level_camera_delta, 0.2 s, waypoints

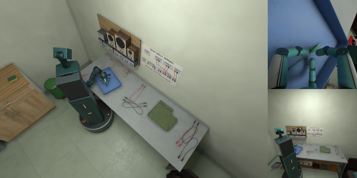R -378 1588 1045, 19 84 -50, -65 -27 -71, 22, tips 0 -19 137, 16 10 136, -17 10 136. Base. Camera 1620, 0 86 52, 100 0 0

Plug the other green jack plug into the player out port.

R502508495500500500501t500501500i500501500m500500500
